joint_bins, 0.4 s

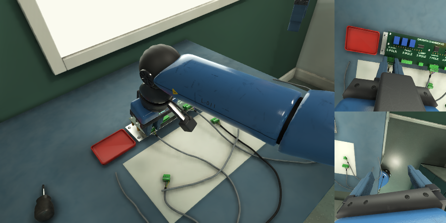R joints -11 39 67 0 -105 160, 645 -104 175, 1 0 -100, 52 -86 0, 94. L joints 22 20 72 5 -72 -12, 603 412 47, 36 7 -93, 19 -98 0, 19. Torso joints 765. Camera 206 530 459, 69 -29 -67, -46 -88 -9

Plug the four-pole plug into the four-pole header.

128 129 127 128 129 128 255 128 127 133 128 124 128 91 128
